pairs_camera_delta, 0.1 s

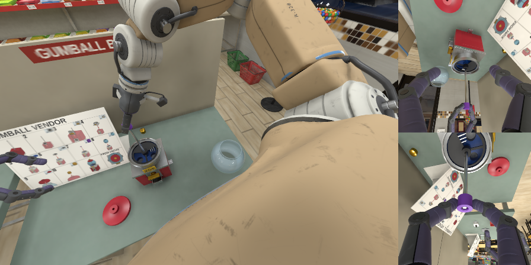R -223 -26 413, -46 57 68, 13 80 -58, 17, tips 0 -17 146, 0 17 146. L -395 106 333, 37 25 89, -68 -59 45, 76, tips 0 47 146, 0 -46 147. Base. Head -44 53. Camera 665, 0 -60 -80

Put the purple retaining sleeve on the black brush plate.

R: position x=+0 y=+20 z=+26 rotation rx=+0.0 ry=+0.0 rz=+0.1 grip=-15 thumb thumb_x=+0 thumb_y=+13 thumb_z=-5 index index_x=+0 index_y=-18 index_z=-7 | L: position x=+0 y=+0 z=+0 grip=+1 thumb thumb_x=+0 thumb_y=+0 thumb_z=+0 index index_x=+0 index_y=+0 index_z=+0
